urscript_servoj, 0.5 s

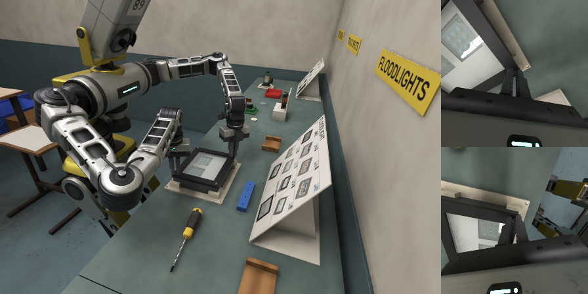R joints 67 25 -81 127 -107 101 165, 286 -47 71, 0 1 -100, -92 -39 0, 8. L joints 100 34 -113 98 -84 71 -166, 452 140 71, 0 0 -100, 75 67 0, 8. Torso joints 379. Base. Camera 613 -647 566, -23 83 -50, 96 28 4
servoj([1.1777, 0.4414, -1.4133, 2.2162, -1.8716, 1.7622, 2.8844]) # right
rq_move(236) # right
servoj([1.7470, 0.5914, -1.9786, 1.7183, -1.4653, 1.2430, -2.9025]) # left
rq_move(237) # left
set_torso([0.379])
set_base([0.000, 0.000, 0.0000])

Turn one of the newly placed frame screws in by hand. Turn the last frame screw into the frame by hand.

servoj([1.1780, 0.4418, -1.4124, 2.2120, -1.8630, 1.7649, 2.8815]) # right
rq_move(202) # right
servoj([1.7480, 0.5899, -1.9813, 1.7180, -1.4632, 1.2499, -2.9024]) # left
rq_move(202) # left
